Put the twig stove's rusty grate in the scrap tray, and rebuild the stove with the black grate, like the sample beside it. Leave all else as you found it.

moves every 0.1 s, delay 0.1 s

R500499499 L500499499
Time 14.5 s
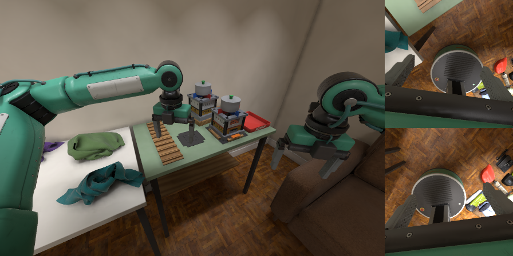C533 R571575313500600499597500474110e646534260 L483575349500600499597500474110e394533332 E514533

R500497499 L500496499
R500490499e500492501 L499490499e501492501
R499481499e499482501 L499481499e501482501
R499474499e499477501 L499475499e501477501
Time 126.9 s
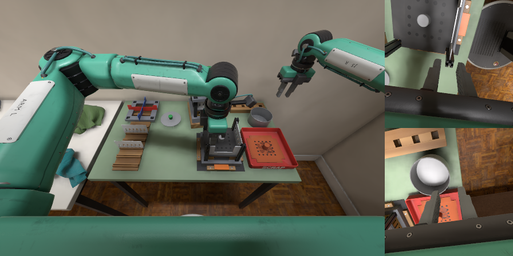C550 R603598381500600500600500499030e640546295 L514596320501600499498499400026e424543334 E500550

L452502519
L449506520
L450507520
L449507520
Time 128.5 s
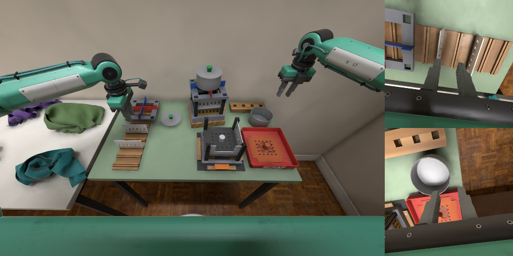C550 R603598381500600500600500499030e641546295 L431607355501600500498500400026e359551299 E500550

L478533509
L490529504
L497519500
L500508499
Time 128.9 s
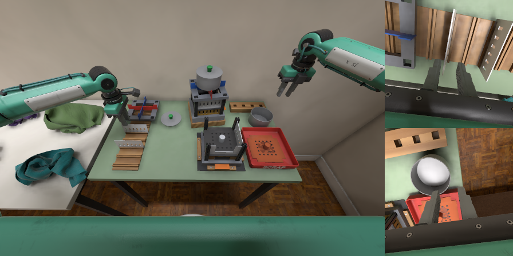C550 R603598381500600500600500499030e641546295 L423619359501600500498500400026e356556295 E500550

hold
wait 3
L501499499
L502499499
Le503496504
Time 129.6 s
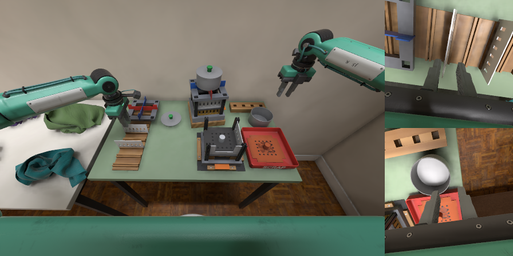C550 R603598381500600500600500499030e641546295 L423621359500600500498500400026e356557295 E500550

hold
hold
hold
L499505499
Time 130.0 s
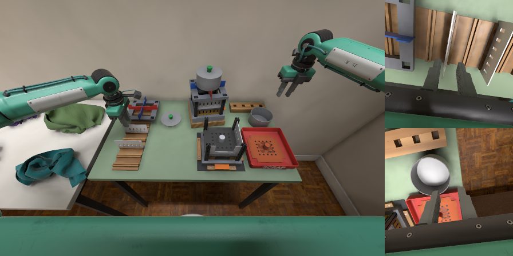C550 R603598381500600500600500499030e641546295 L423621359500600500498500400026e357556295 E500550

L499512499
L499517499
L499517499
L499515499
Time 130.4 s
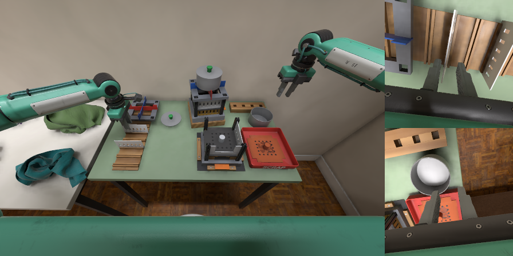C550 R603598381500600500600500499030e641546295 L423625359500600500498500400026e357558295 E500550

L499511499
hold
L500501499
hold
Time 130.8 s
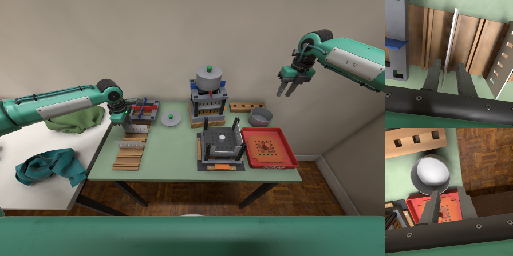C550 R603598381500600500600500499030e641546295 L423631358500600500498500400026e357560295 E500550

L500499499500500500474
hold
hold
L500499499
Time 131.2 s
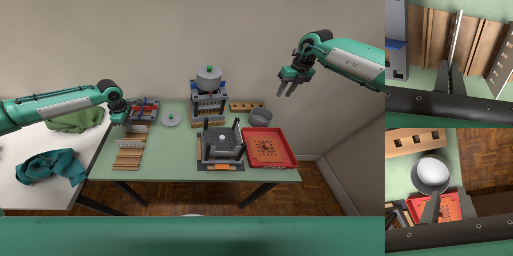C550 R603598381500600500600500499030e641546295 L423631358500600500498500400001e357560295 E500550

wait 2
L500493499
L500485499
L501472499
L505462498
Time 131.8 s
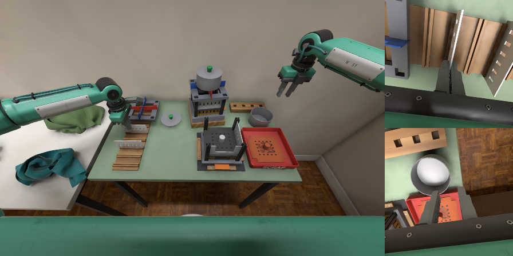C550 R603598381500600500600500499030e641546295 L423628358500600500498500400001e357559295 E500550

L514454498e505482508
L524454497
L536461496
L545471495
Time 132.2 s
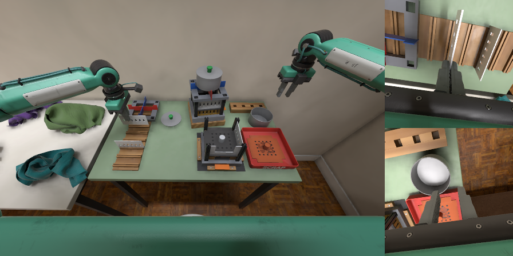C550 R603598381500600500600500499030e641546295 L429611358500600500498500400001e359552298 E500550

L550479495
L552484495e531490530
L553486495e536490531
L553486495e539490530
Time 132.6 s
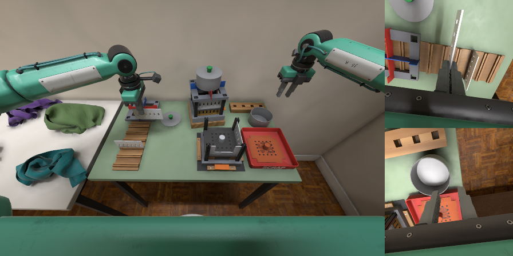C550 R603598381500600500600500499030e641546295 L449601356500600500498500400001e370548309 E500550

L554487495
L553487495
L553487495
L553486494
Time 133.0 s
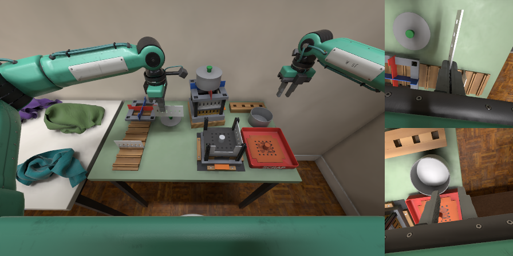C550 R603598381500600500600500499030e641546295 L472595355500600500498500400001e386544321 E500550

L553486495e548490520
L553487495e548489517
L552487495e548491514
L553487494e551493512
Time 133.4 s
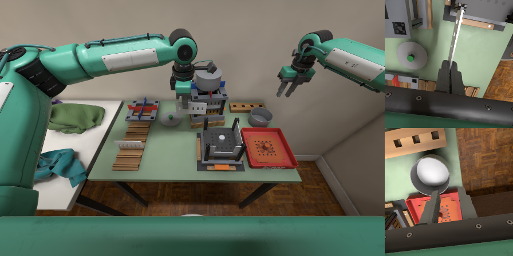C550 R603598381500600500600500499030e641546295 L495590353500600500498500400001e406540329 E500550

L552487495e551493509
L549489495e548494506
L537500496
L526511496
